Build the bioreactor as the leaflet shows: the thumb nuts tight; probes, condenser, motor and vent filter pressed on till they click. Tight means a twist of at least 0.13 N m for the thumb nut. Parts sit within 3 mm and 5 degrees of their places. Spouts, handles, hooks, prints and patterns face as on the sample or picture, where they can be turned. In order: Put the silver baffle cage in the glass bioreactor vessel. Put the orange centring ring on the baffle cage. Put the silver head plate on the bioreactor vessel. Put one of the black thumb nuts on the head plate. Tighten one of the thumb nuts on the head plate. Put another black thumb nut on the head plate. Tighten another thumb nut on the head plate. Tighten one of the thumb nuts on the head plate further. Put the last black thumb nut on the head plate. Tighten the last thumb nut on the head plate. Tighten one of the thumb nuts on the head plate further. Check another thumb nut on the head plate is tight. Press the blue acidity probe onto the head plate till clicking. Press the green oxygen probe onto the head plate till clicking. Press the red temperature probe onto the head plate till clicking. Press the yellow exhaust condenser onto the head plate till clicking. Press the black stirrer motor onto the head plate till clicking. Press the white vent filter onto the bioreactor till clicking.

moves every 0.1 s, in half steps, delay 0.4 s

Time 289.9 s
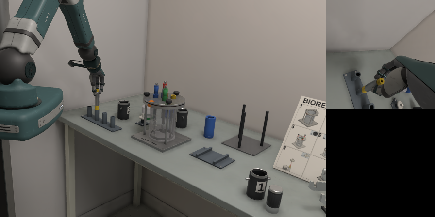C519 R432614627500600501527499596016t515529625i525558626m506561625e412494543

hold
hold
R500480500
R502458498
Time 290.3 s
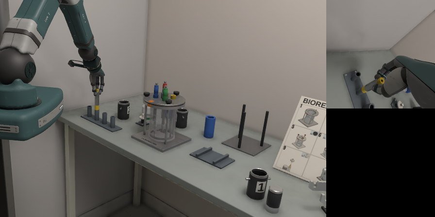C519 R432614627500600501527499596013t515531624i524559625m506560626e412494543

R509432495500502500500
R517414490500504500500t501515495m499491496
R538406482500508500500t501517494i498493497m499490495
R555410474500512500500t501519493i498492497m499489495
